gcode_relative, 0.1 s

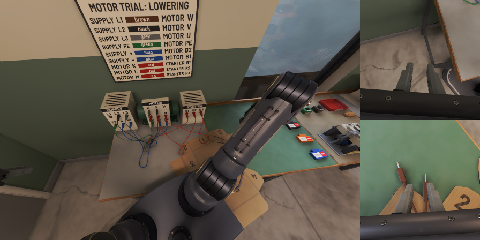R 91 -608 53, -38 -27 -88, -58 81 0, 24. L 478 412 255, 34 -33 -88, -69 -72 0, 24. Base. Head -31 52. Camera 36 -40 749, 53 -32 -78, -52 -85 0

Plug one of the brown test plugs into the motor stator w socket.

T1 G91 G1 X-0.4 Y-11.9 Z-3.0 A0.1 B0.1 C4.2 S24.2
